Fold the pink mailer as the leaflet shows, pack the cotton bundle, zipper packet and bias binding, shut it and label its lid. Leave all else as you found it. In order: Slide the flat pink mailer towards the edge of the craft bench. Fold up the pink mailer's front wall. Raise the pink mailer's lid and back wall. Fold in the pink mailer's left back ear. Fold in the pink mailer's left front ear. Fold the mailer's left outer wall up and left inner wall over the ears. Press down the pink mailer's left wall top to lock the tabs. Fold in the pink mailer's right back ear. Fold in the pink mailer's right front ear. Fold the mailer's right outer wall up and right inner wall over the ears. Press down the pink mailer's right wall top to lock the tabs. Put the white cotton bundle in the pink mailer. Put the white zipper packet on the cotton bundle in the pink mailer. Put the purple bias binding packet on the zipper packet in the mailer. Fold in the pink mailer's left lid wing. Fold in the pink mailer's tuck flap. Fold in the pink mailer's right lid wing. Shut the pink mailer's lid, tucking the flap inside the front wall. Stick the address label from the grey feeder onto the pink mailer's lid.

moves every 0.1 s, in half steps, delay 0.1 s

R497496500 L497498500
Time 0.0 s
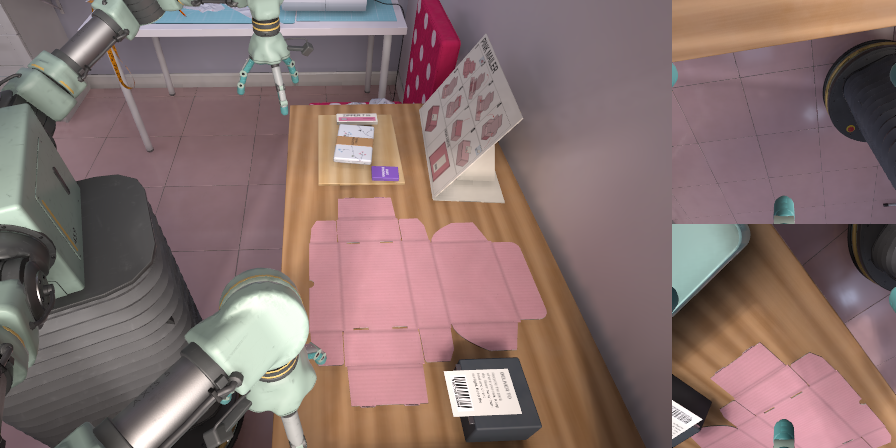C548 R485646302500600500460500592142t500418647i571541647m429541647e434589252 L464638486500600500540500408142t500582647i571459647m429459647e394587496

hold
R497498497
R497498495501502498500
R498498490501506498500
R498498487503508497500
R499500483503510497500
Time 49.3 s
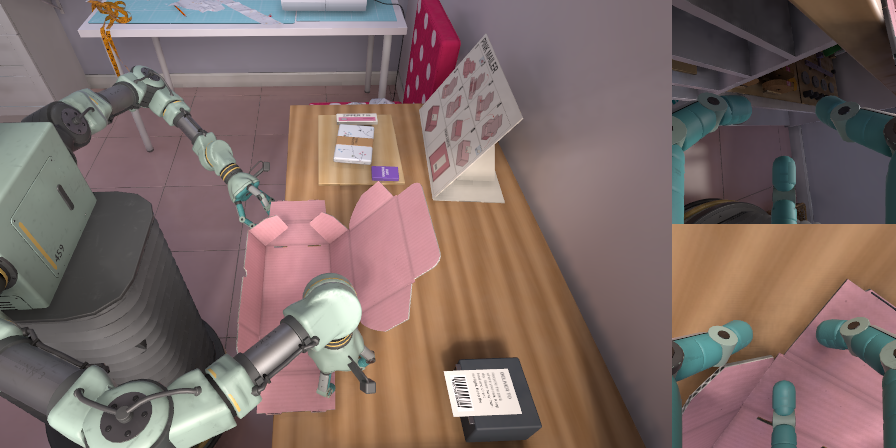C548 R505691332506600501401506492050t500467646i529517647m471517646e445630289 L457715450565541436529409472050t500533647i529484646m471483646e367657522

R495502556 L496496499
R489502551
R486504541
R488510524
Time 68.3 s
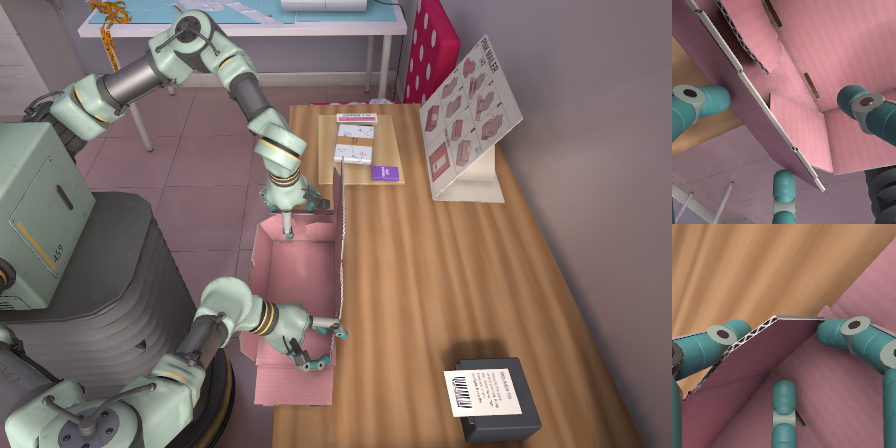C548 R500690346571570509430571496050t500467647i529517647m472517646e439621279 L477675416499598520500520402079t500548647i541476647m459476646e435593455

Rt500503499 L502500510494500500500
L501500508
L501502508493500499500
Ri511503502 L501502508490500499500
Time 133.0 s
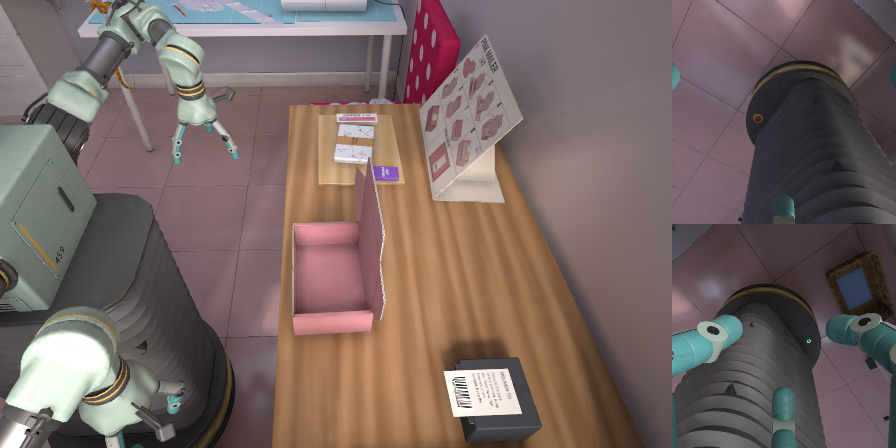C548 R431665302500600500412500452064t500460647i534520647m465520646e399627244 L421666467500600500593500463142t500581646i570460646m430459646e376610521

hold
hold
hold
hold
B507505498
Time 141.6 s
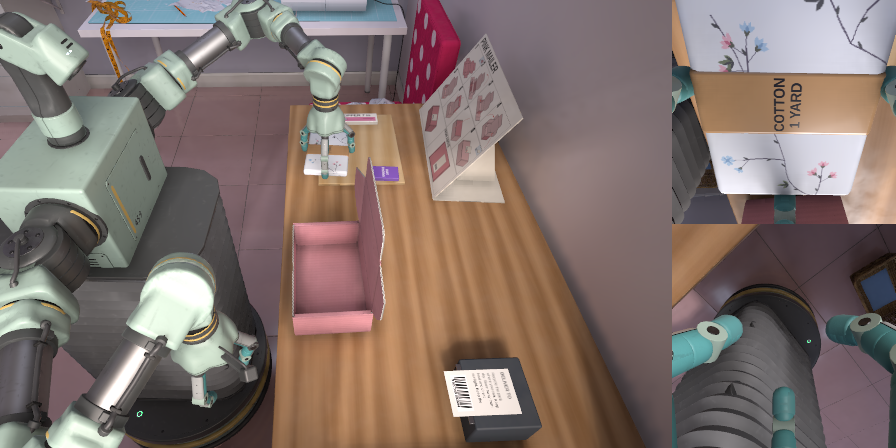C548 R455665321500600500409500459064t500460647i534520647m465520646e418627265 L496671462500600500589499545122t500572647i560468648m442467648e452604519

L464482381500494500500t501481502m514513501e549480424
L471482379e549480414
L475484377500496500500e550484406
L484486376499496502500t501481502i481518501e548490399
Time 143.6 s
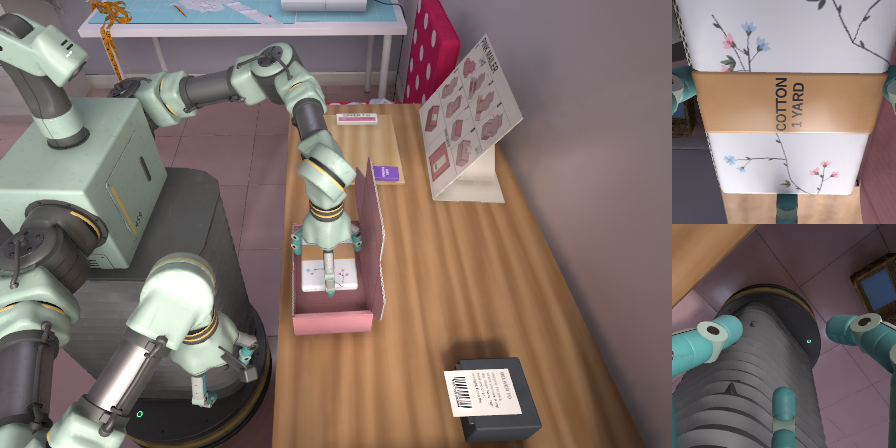C548 R455665321500600500409500459064t500460647i534520647m465520646e419627265 L498669379500600500583500556122t500574647i560469648m441469648e474603445

L502514501t502480503
L506532502t502480503
L506550502t502481503
L503558503t502481503m510512501
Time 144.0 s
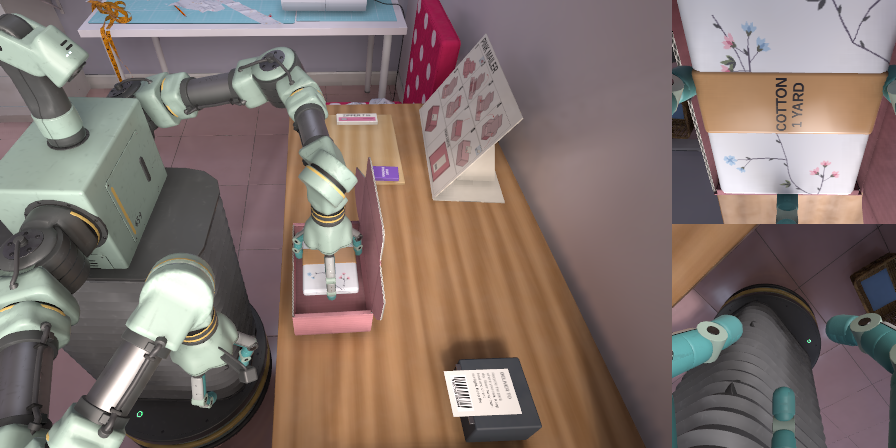C548 R455666321500600500409500459064t500460647i534520647m465520646e419627265 L499672378500600500583500556122t500574647i559469648m441469648e475605445

L499560502t502481503
L497558503t502480503
L497556503t502480503m510511501
L497552503t502480503
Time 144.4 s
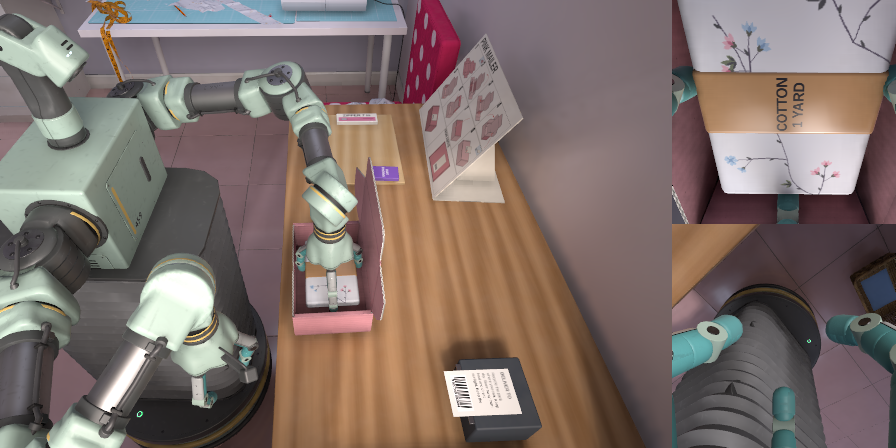C548 R455666321500600500409500459064t500460647i534520647m465520646e419627265 L500685378500600500583500556122t500574647i559469648m440470648e477612444

L499540502t502481503
L499526502t502480503
L497512503t502480503m509511501
Lt502480503
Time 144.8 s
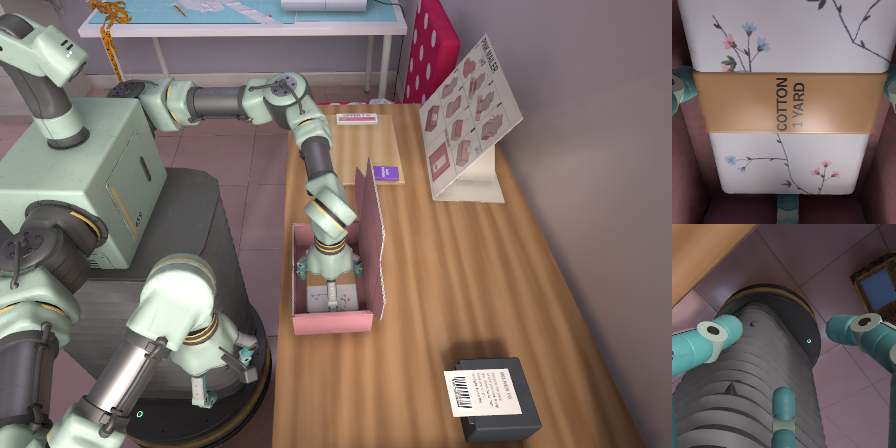C548 R455666321500600500409500459064t500460647i534520647m465520646e419627265 L500692378500600500583500556122t500574647i559469648m440470648e478618444

Lt502481503
Lt502481503
Lt502480503
Lt502485502i487512501m507508501
Lt501495501i496504501m502503500
Lt500501500i501500500m499500500
Lt500502500i502499500m498499500
L499498502t500503500i503499500m498499500
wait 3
L499496502
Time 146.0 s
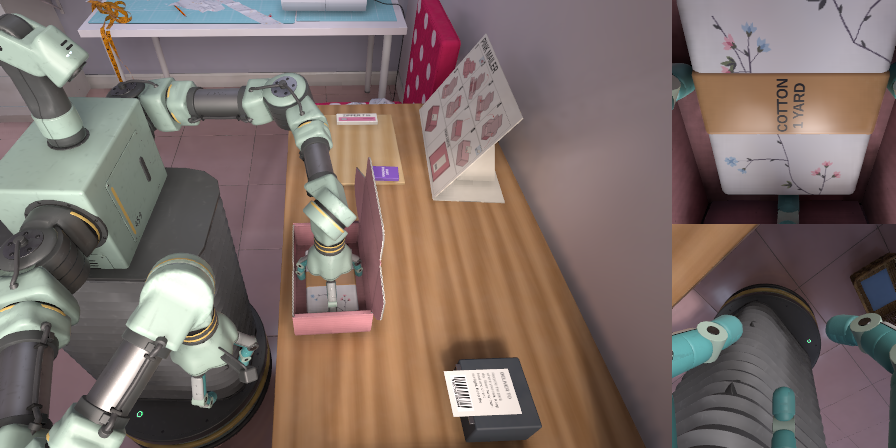C548 R455666321500600500409500459064t500460647i534520647m465520646e419627265 L500693379500600500583500556130t500578647i562467648m438469648e478618444

L499480502
L496460502
L496434502
L496418502
L496406502t500498500i501498500m499497500
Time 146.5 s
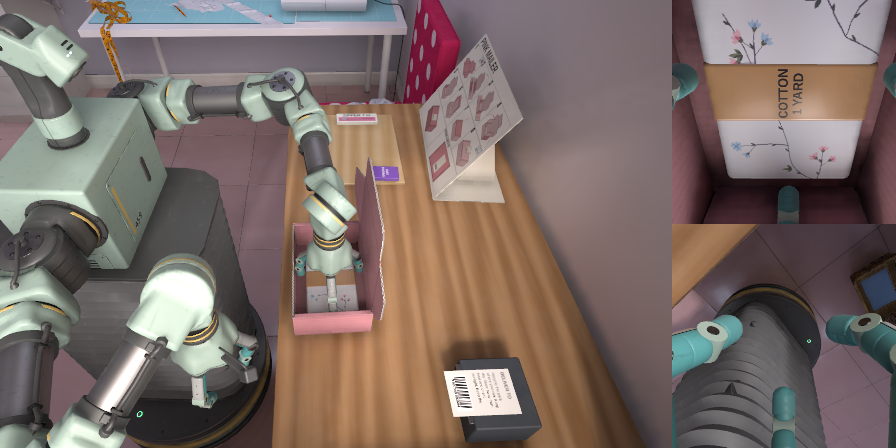C548 R455666321500600500409500459064t500460647i534520647m465520646e419627265 L499687379500600500583500556130t500578647i562467648m438469648e477614445

L496410502i502497499m498495499
L496438502t500497500i502497499
L496470502i501497499m498497499
Lm499498500
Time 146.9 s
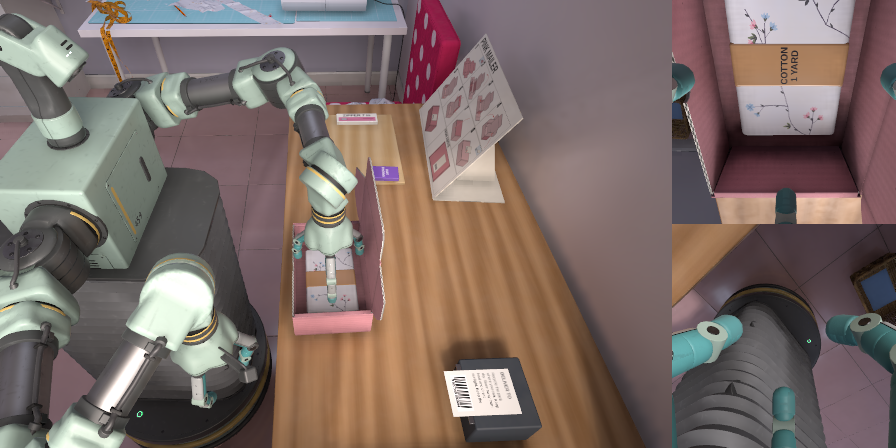C548 R455666321500600500409500459064t500460647i534520647m465520646e419627265 L499673379500600500583500556131t500576647i564465647m437466647e475605445

hold
Li501500500m500499500
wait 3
L497498503
hold
hold
L479492543500508500500t500491500i493504500m507504500
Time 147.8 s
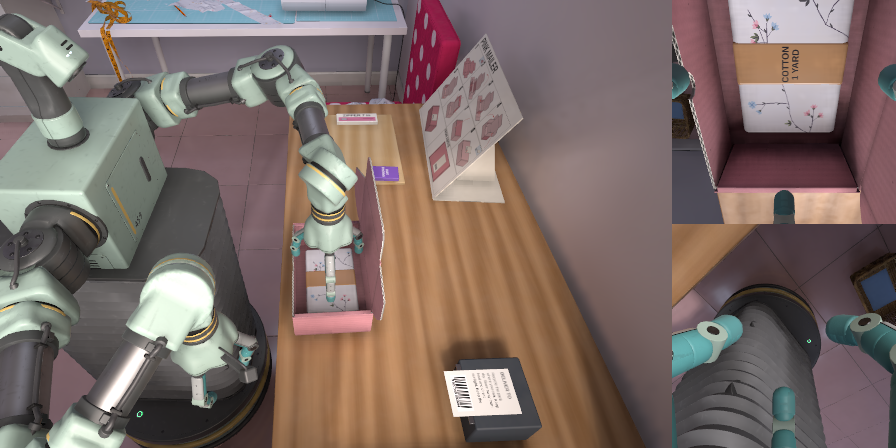C548 R455666321500600500409500459064t500460647i534520647m465520646e419627265 L499671379500600500583500556134t500575647i565463647m435463647e474604445

L464488582500516500500t500488500i490505500m510506500
L454484613500522500500t500489500i490505500m510505500
L453486617500522500500t500493500i490505500m510505500
L459488617500522500500t500496500i490506500m510505500
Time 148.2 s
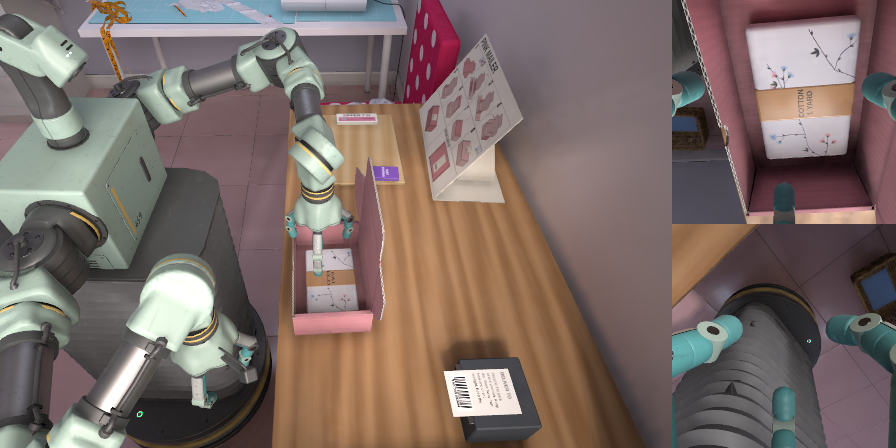C548 R455665321500600500409500459064t500460647i534520647m465520646e419627265 L493669393500600500588500547112t500563647i556468647m445468647e475602458

L464492617500522500500t500496500i491505500m509505500
L470494619502522501500t500495500i496502500m504502500
L475494620502524501500t500493500i497502500m503502500
L479496621502524501500t500499500i495503500m505503500
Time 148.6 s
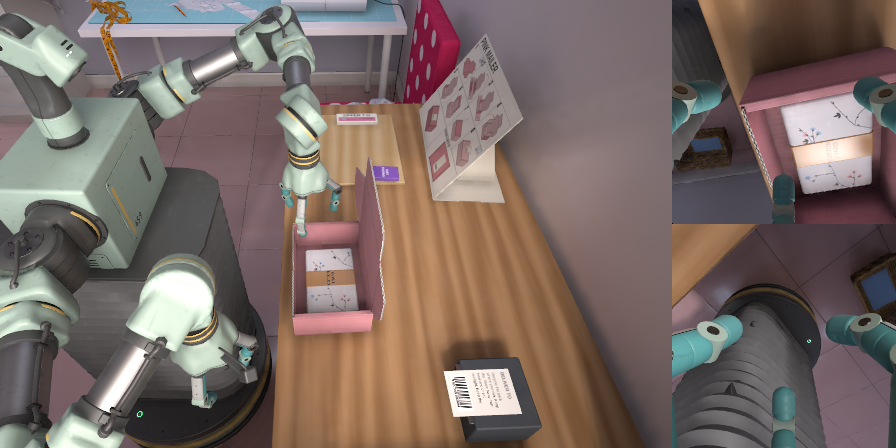C548 R455666321500600500409500459064t500460647i534520647m465520646e418627265 L487668414501600500594499534095t500558647i547473647m454473647e471599480

L482498621502522501500t500488500i479513497m521513497
L489500622502522501500t500498500i499500500m500501500
L493500623502522501500t500493499i496503499m504503499
L499502622500522500500t500502500i510494501m489494501
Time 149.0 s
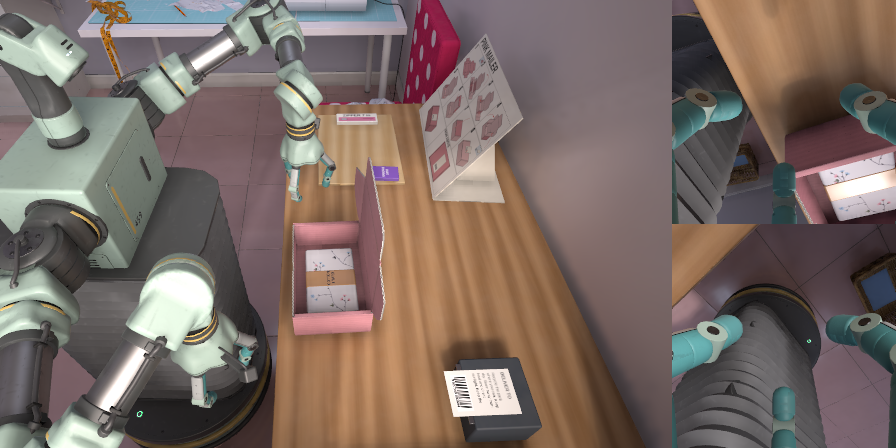C548 R455666321500600500409500459064t500460647i534520647m465520646e418627265 L484668437500600500598500520074t500550647i537479646m463479646e463599501

L503502620500522500500
L509504620500522500500
L513506621500522500500i503498500
L519508620502522501500
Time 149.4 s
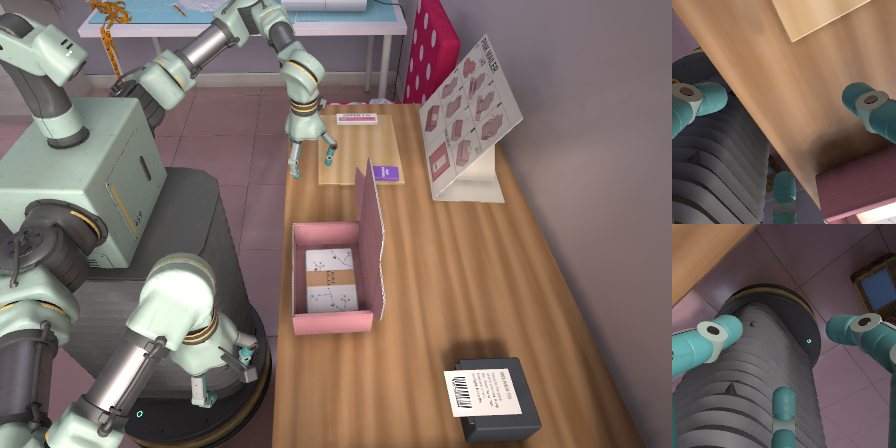C548 R455665321500600500409500459064t500460647i534520647m465520646e418627265 L485669459500600499600500506087t500552647i544475647m455475647e451602518

L523508619503522500500e448514553
L527506617501524498500e454512542
L531508615501524498500e459512536
L537510615501522498500e470514527
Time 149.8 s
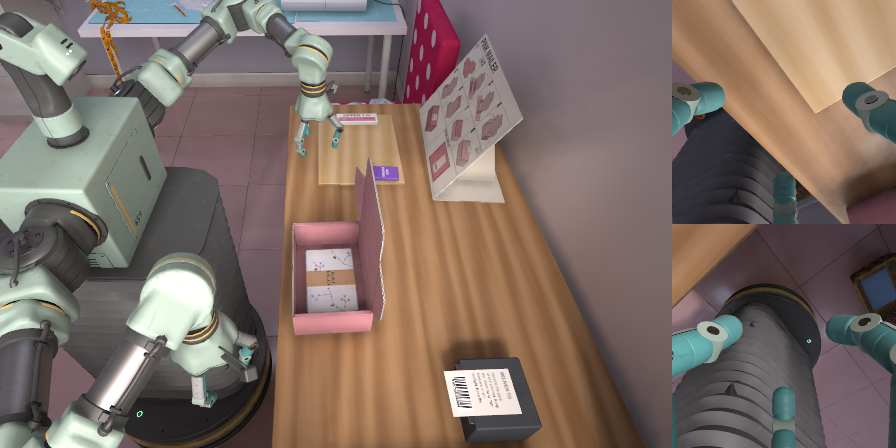C548 R455665321500600500409500459064t500460647i534520647m465520646e418627265 L490671481500600499600500491088t500552647i545474647m455474647e440605529

L541510613503522500500
L546510610501522498500
L550510608501524498500
L554512606501524498500
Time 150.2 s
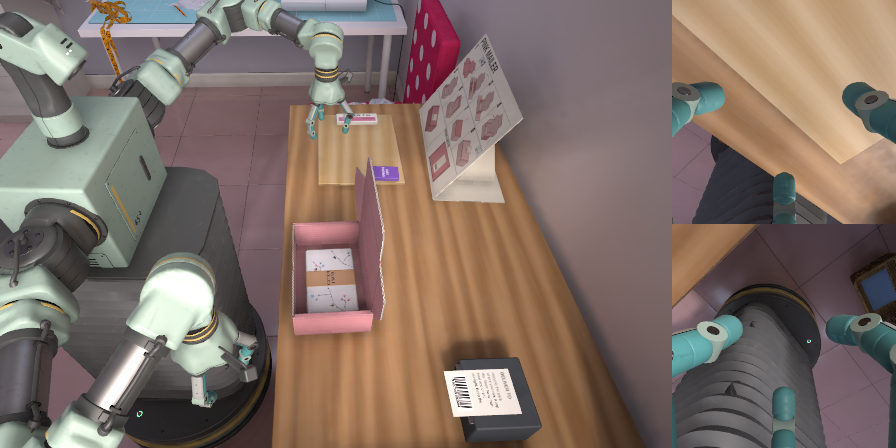C548 R455665321500600500409500459064t500460647i534520647m465520646e418627265 L498673502500600499597500477088t500552647i545474647m455474647e435608534

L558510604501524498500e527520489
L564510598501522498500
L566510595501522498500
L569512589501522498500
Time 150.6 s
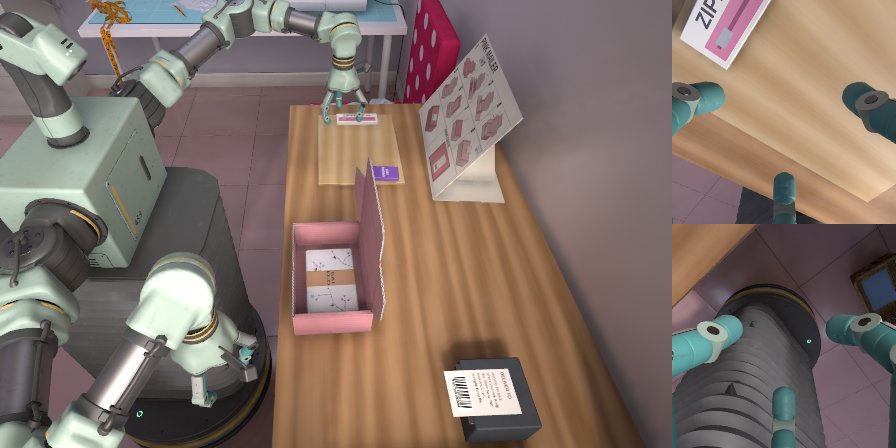C548 R455665321500600500409500459064t500460647i534520647m465520646e418627265 L509676521500600499593500463088t500552647i545474647m455474647e438611533

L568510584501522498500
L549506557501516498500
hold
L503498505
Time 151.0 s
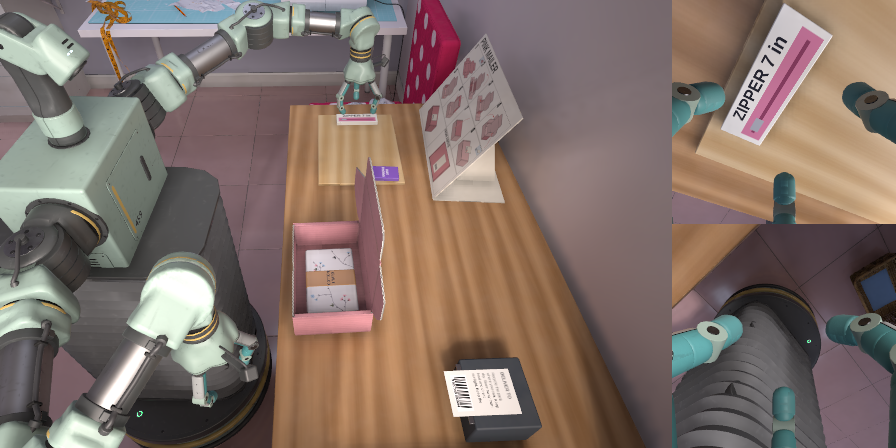C548 R455665322500600500409500459064t500460647i534520647m465520646e418627265 L520678535500600499588500452088t500552647i545474647m455474647e450614525

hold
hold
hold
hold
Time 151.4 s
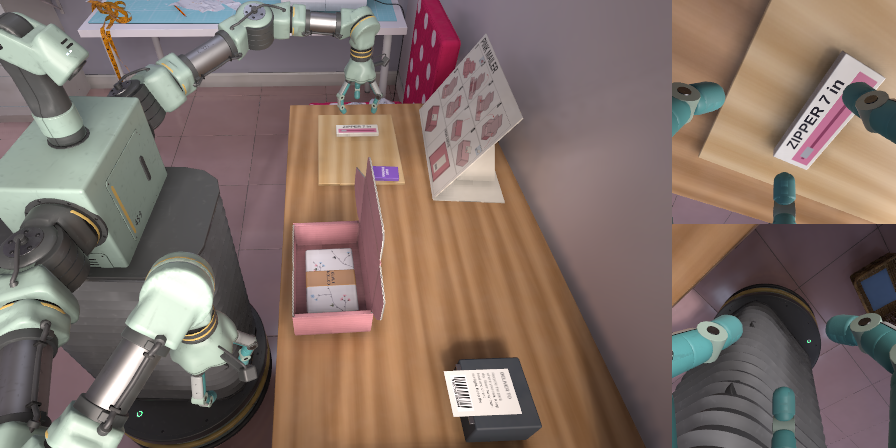C548 R455665321500600500409500459064t500460647i534520647m465520646e418627265 L520678535500600500588499452088t500552647i545474647m455474647e450614524

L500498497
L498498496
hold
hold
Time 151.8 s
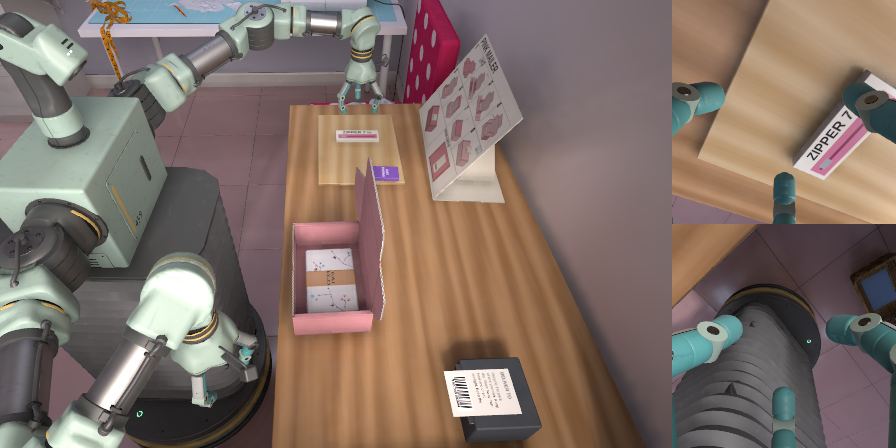C548 R455665321500600500409500459064t500460647i534520647m465520646e418627265 L521678535500600500588500452088t500552647i545474647m455474647e450614524

L498496499
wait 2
L495504472502494501500
L492510444502486501500
L494514424500482500500
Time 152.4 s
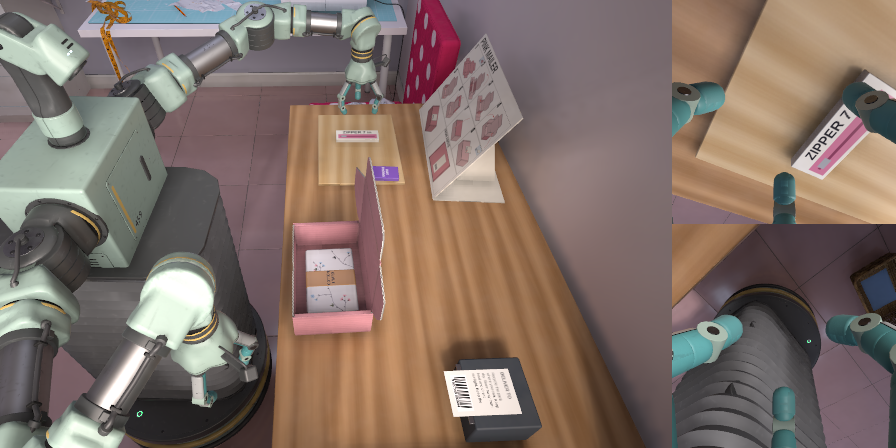C548 R455665321500600500409500459064t500460647i534520647m465520646e418627265 L521678535500600500588500452088t500552647i545474647m455474647e450614524

L495516422500482500500
L497520429500484500500
L496524439500488500500
L497532461500492500500
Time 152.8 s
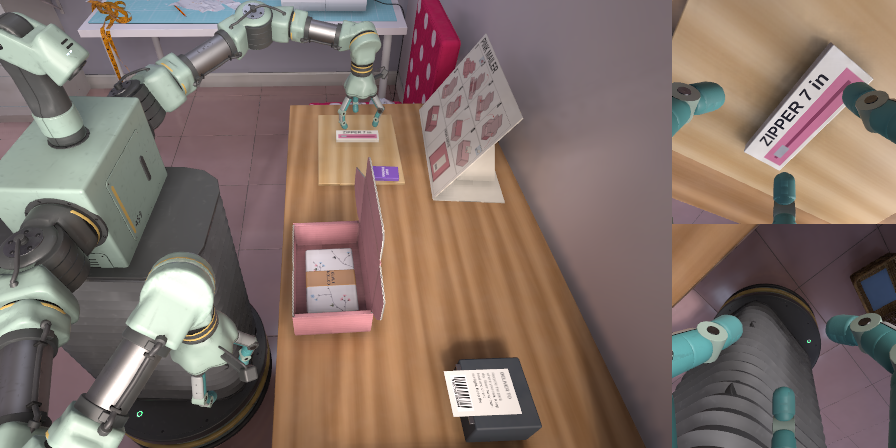C548 R455665321500600500409500459064t500460647i534520647m465520646e418627265 L520682520500600501593500463088t500552647i545474647m455474647e450614525

L497540482
L498540496
L497532500
L497520500
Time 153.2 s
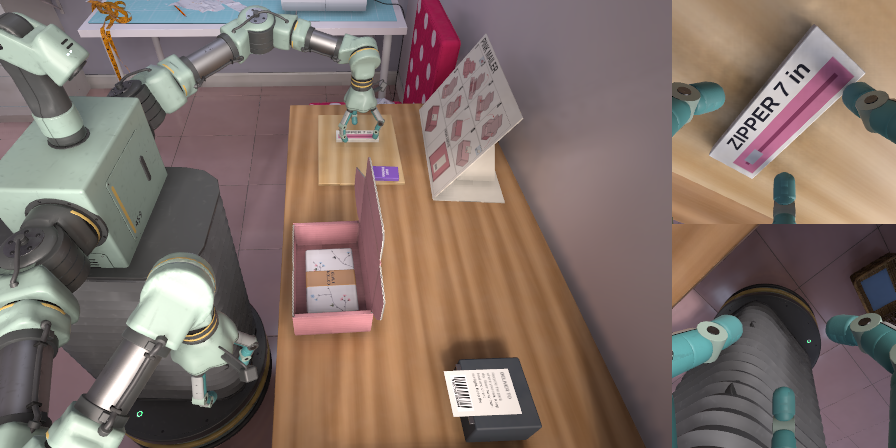C548 R455665321500600500409500459064t500460647i534520647m465520646e418627265 L520689515500600501594501466088t500552647i545474647m455474647e451618524

Lt500502500
L496516502499500504500t500502500
hold
Lt500503501
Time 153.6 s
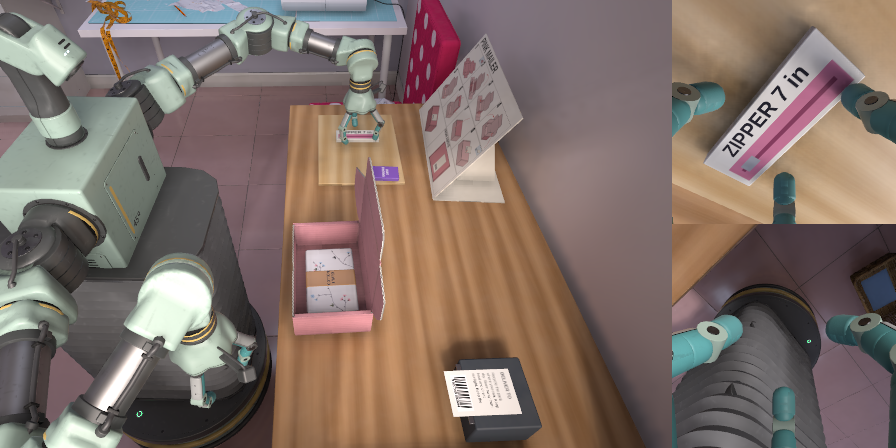C548 R455665321500600500409500459064t500460647i534520647m465520646e419627265 L520689515503600500594498467087t500550646i545474647m455474647e450618525

hold
Lt500496501i496502500m504502500
Lt500488501i490506500m510506500
Li490506500m510506500
Lt500488500i490506500m510506500
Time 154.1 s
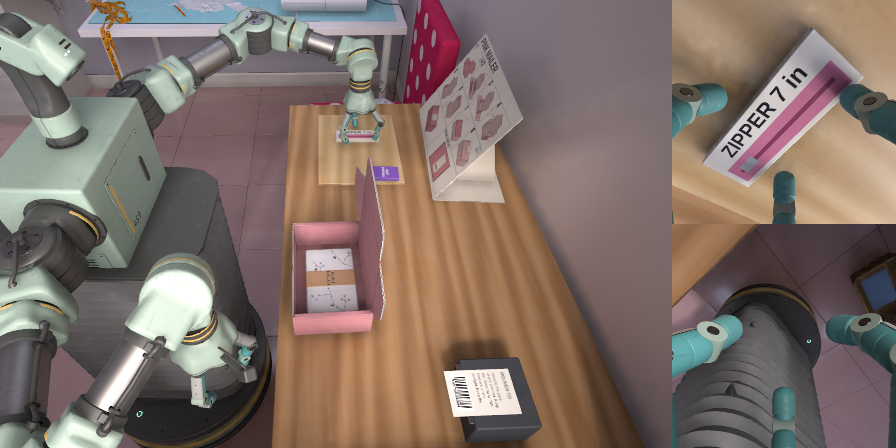C548 R455666321500600500409500459064t500460647i534520647m465520646e419627265 L521689515503600499594497467081t500549646i542476647m458476647e450619525

Lt500488500i489506500m511506500
Lt500488500i489506500m511506500
Lt500488500i489506500m511506500
Lt500487500i500500499m505503500
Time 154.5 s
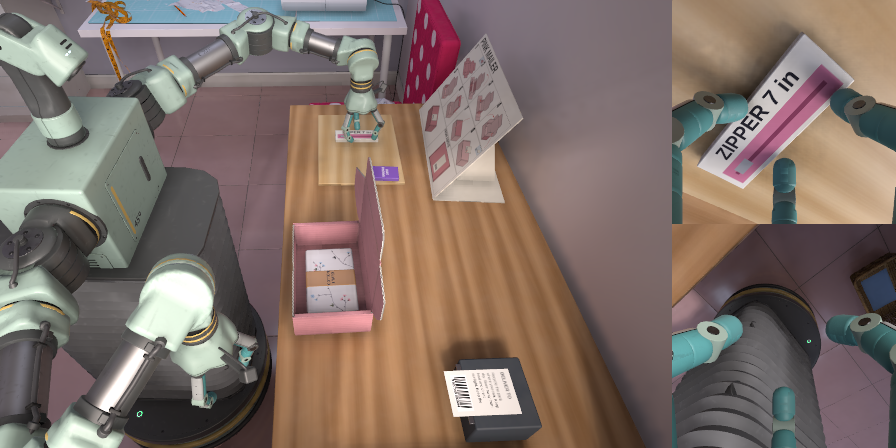C548 R455666321500600500409500459064t500460647i534520647m465520646e418627265 L521689514503600499594497467058t500543647i530483647m471483647e450618525

Lt500487499i501499499m504502499
Lt500486499m501500499
Lt500496498i493504499m506503498
Lt500492497i486508496m512506495
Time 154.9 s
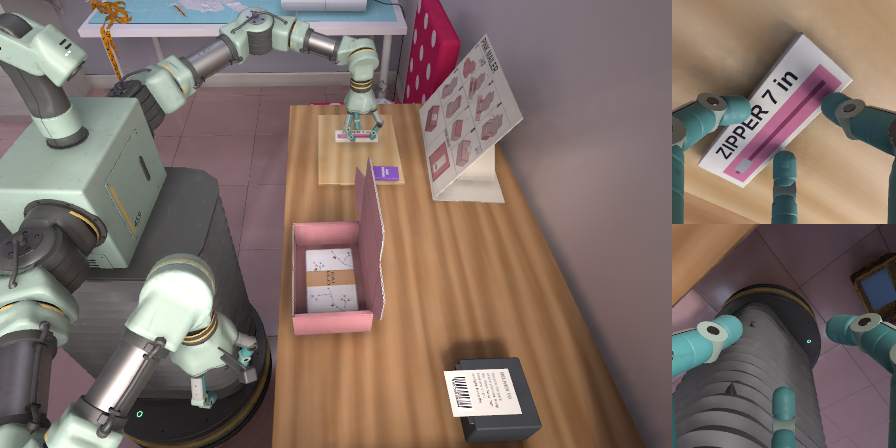C548 R455666321500600500409500459064t500460647i534520647m465520646e418627265 L521689514503600499594497466049t500536647i529483646m476487647e451618525

Lt500488495i480512493m518510492
Lt500487496i480510493m519508492
Lt500492498
hold
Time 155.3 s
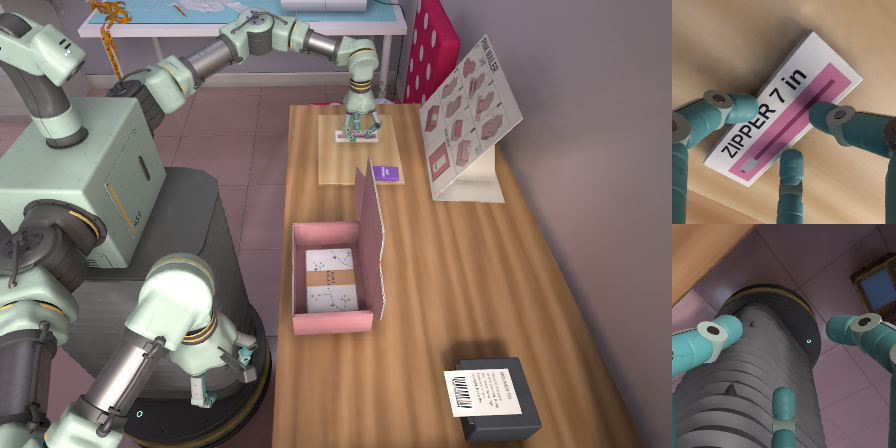C548 R455665321500600500409500459064t500460647i534520647m465520646e419627265 L520690515501600500594499467038t500525643i528489645m475494645e451618525

hold
hold
hold
hold
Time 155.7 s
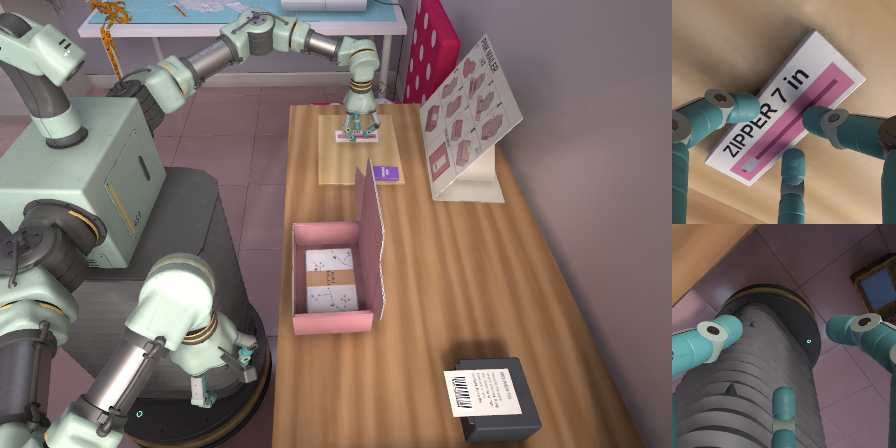C548 R455665321500600500409500459064t500460647i534520647m465520646e419627265 L520690515500600501594500467036t500523643i528490645m475494645e451618524

L499500502500500500500
hold
hold
hold
hold
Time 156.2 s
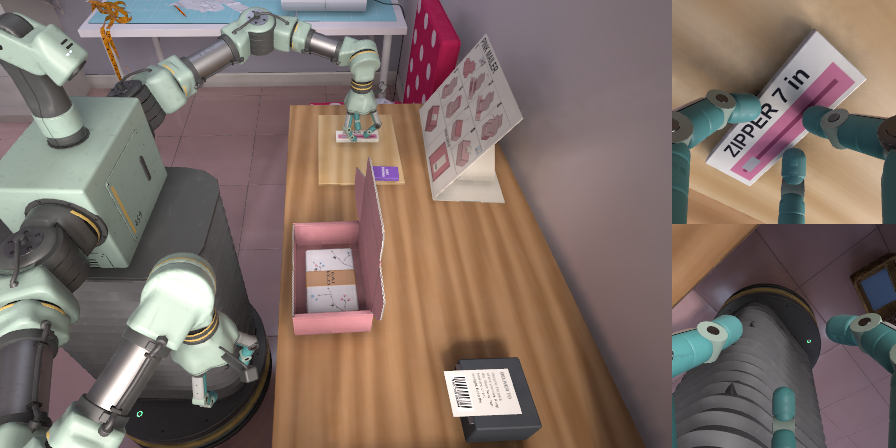C548 R455666321499600500409500459064t500460647i534520647m465520646e419627265 L520690515500600501594500467036t500523643i527490645m475495645e451618524

hold
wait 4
L496508502497502500500
L495514503
L495516503
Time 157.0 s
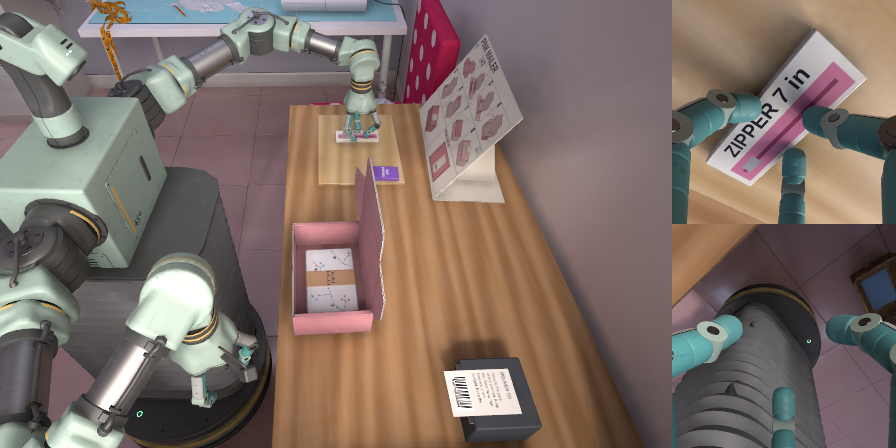C548 R455665321500600500409500459064t500460647i534520647m465520646e418627265 L520690515501600501594500467035t500523643i527490645m475495645e451618525

hold
hold
L497506503i483506495m518503494
L496496502t500507502i491501498m510498497
L496488502t500520504i507492502m493489501
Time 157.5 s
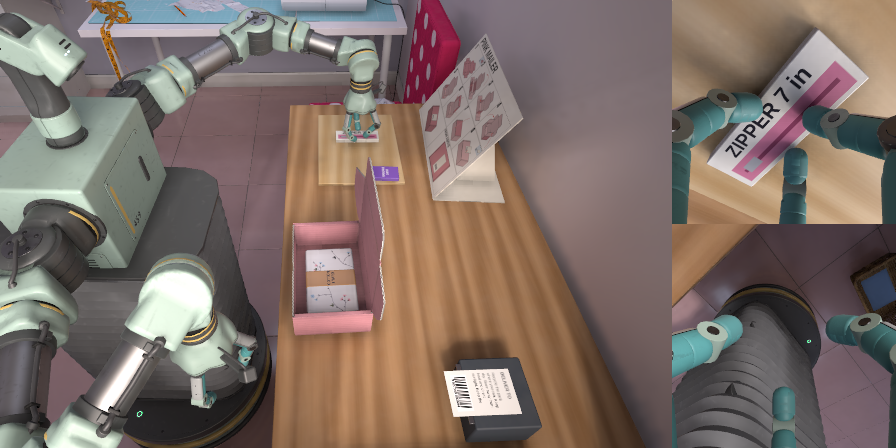C548 R455666321500600500409500459064t500460647i534520647m465520646e419627265 L520690515501600501594500466035t500523643i527491645m475496645e451618525

L496482499497502500500t500528504i518486502m481481502
L496480499497506500500t500526502i520484501m477480501
L495482496498510499500i514488500m483485500
L497484497500512500500t500505500m493493499
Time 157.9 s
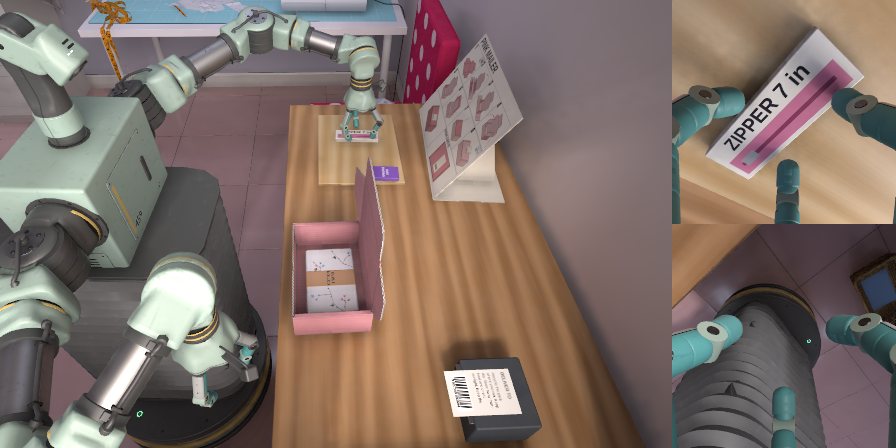C548 R455665321499600500409500459064t500460647i534520647m465520646e418627265 L520688515500600499594500465074t500548647i540480647m462481647e450617525

L495488496500512500500
L497488497500512500500t500499500
L495488496500512500500t500499500
L495486496500512500500
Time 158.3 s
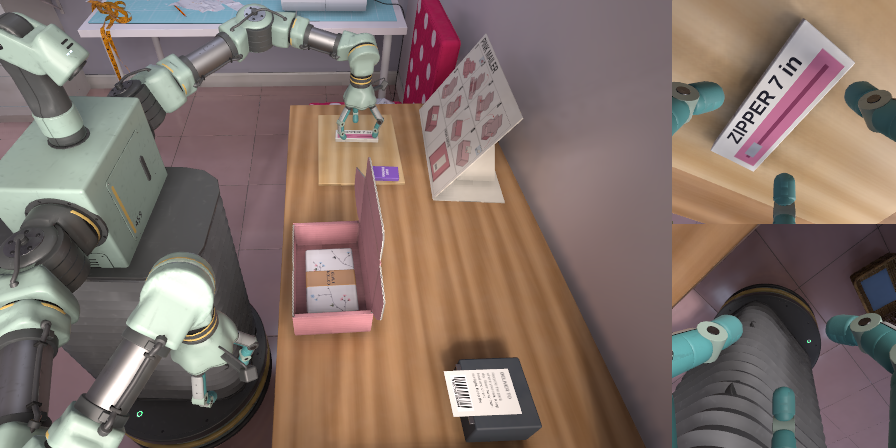C548 R455665321500600500409500459064t500460647i534520647m465520646e418627265 L520686514500600499591500458089t500553647i546474646m455474646e450616525

L495488496500510500500
L497492497
L498496499500504500500
hold
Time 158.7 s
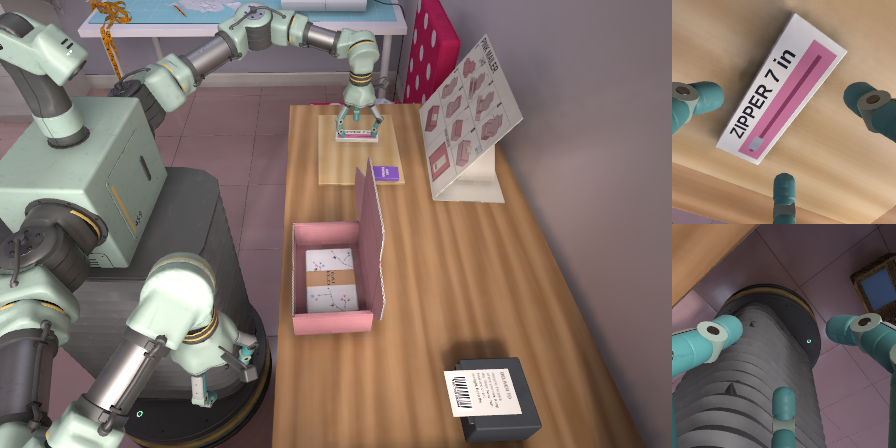C548 R455665321500600500409500459064t500460647i534520647m465520646e418627265 L519684514500600499588500452089t500552646i546474646m455474646e450615525

hold
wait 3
L494496500
hold
hold
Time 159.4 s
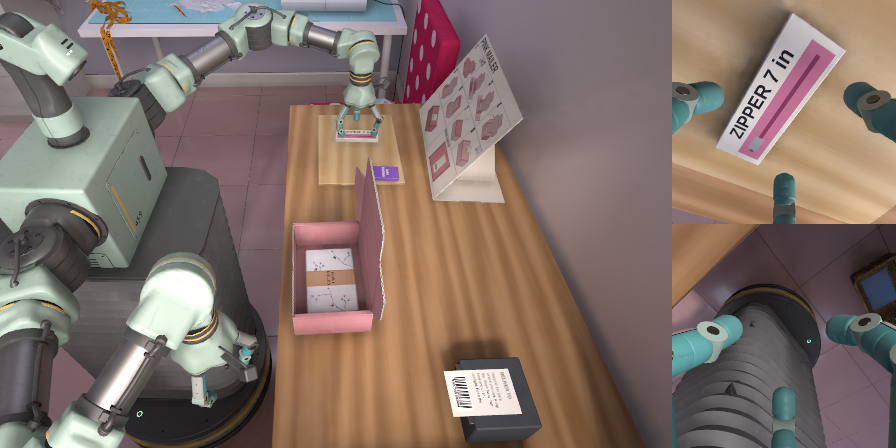C548 R455665321500600500409500459064t500460647i534520647m465520646e418627265 L519684514500600499587500452089t500552646i546474646m455474646e450615525

hold
hold
L500510500
L500522500503502500500
L500530500503504500500
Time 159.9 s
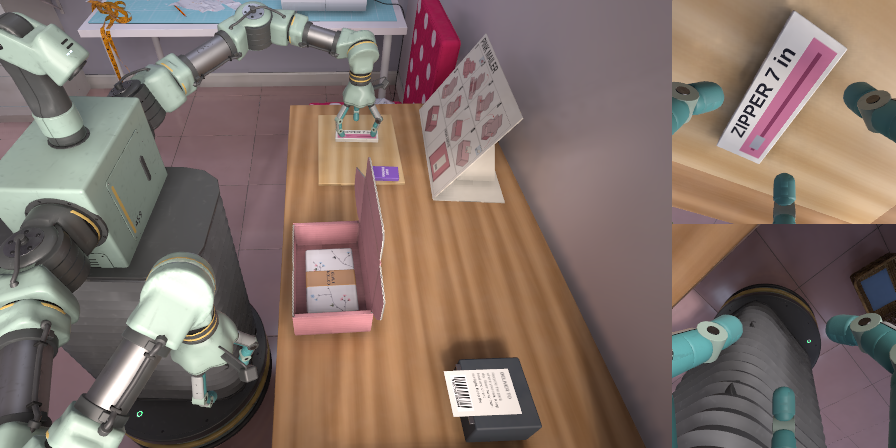C548 R455665321500600500409500459064t500460647i534520647m465520646e418627265 L519684514500600499588500452089t500552646i546474646m455474646e450615525

L497528500
L497524500
L496520502500502500500
hold
